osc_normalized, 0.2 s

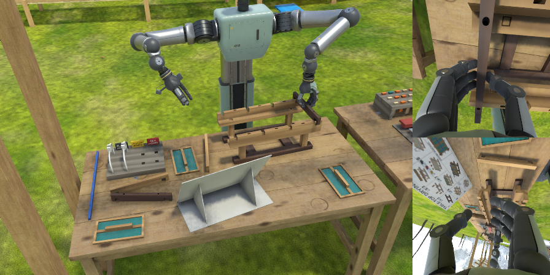R 452 -393 381, 29 50 -82, -95 7 -29, 34, tips 0 -26 145, 23 25 147, 0 25 146, -23 25 146. L 394 273 221, 1 3 -100, 7 -100 -3, 10, tips 0 14 145, 23 -13 146, 0 -13 146, -23 -13 146. Base. Camera 1969 -505 1251, -80 11 -59, 17 98 -6

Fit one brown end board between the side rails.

[0.000, 0.000, 0.000, 0.000, 0.000, 0.000, 0.46, 0.000, 0.000, 0.000, 0.000, 0.000, 0.000, 0.000, 0.000, 0.000, 0.000, 0.000, 0.000, 0.000, 0.003, -0.042, 0.000, 0.000, 0.000, 1.00, 0.000, 0.000, 0.000, 0.000, 0.000, 0.000, 0.000, 0.000, 0.000, 0.000, 0.000, 0.000, 0.000, 0.000, 0.000]
